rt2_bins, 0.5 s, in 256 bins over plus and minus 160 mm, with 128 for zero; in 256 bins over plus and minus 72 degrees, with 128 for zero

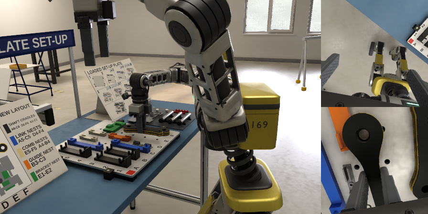R 319 -264 933, 1 0 -100, -37 -93 0, 20. L 333 225 1314, 0 0 -100, 0 -100 0, 110. Base. Camera 150 864 1403, 7 -95 -31, -100 -6 -4

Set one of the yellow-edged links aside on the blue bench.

0 159 213 138 128 128 127 231 128 128 128 128 128 128 0 128 128 128
